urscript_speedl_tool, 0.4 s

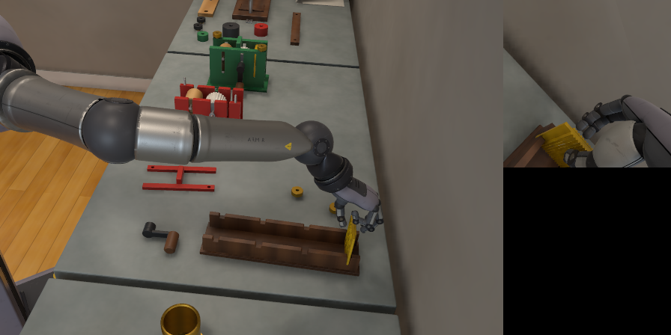R 209 626 607, 0 100 0, 99 0 -14, 24, tips 13 21 104, 20 58 105, 5 57 105, -9 34 56. Base. Camera 1515, 2 64 77, 100 -4 0

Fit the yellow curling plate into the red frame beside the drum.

speedl(in_tool([0.000, 0.000, 0.000, 0.00, 0.00, 0.00]), a=5)
rq_move(211)
set_thumb([0.001, 0.012, -0.001])
set_index([-0.001, -0.013, 0.001])
set_middle([0.000, -0.010, 0.000])
set_ring([0.000, 0.000, 0.000])
set_base([0.000, 0.000, 0.000])
